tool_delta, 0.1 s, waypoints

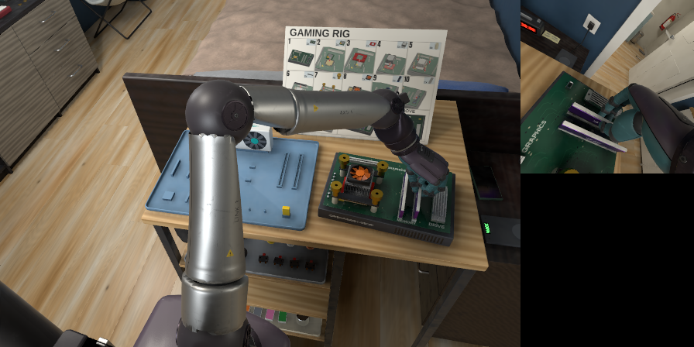R 307 685 559, 0 100 -3, 91 -1 -40, 2, tips 15 37 124, 24 53 126, 7 55 125, -10 43 56, -22 42 51. Base. Camera 774, -6 73 68, 100 8 0

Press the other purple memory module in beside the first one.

R500500501500500500498t502516494i498492497m499494497r500500500l500500500 B500500501
